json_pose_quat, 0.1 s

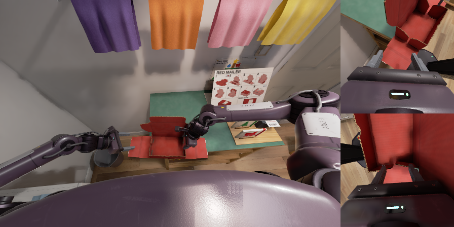R 357 -114 921, 3 21 -98, 99 -10 1, 63. L 375 205 962, 27 -60 -75, -92 -40 -1, 80. Base. Head -5 56. Camera 124 -4 1587, 56 -5 -83, -9 -100 0
{"right": {"position": [0.357, -0.114, 0.921], "rotation": [0.068, -0.737, -0.667, -0.084], "gripper": 0.063}, "left": {"position": [0.375, 0.205, 0.962], "rotation": [0.189, 0.783, -0.513, 0.296], "gripper": 0.080}, "base": [0.000, 0.000, 0.000], "head": [-0.085, 0.977]}

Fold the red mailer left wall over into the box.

{"right": {"position": [0.351, -0.116, 0.910], "rotation": [0.069, -0.736, -0.669, -0.076], "gripper": 0.065}, "left": {"position": [0.399, 0.252, 0.946], "rotation": [0.190, 0.800, -0.461, 0.334]}}
